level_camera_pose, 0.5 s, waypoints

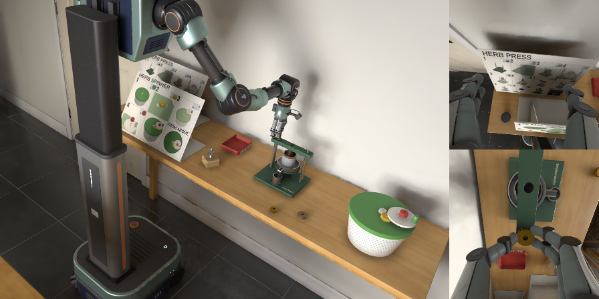R 322 888 1485, 0 100 0, -51 0 -86, 19, tips 0 -18 145, 12 18 146, -12 18 146. L -270 700 1924, 28 87 41, 82 0 -57, 126, tips 0 75 145, 12 -74 147, -12 -74 147. Base. Camera 1862, 6 55 83, 100 -10 0
R581722621500600500449500414019t500500500i500500500m500500500 L432675731528587541582500443126t500500500i500500500m500500500 B500500500

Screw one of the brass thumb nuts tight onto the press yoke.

R581722621501600501458501409023t500496500i500503500m500503500
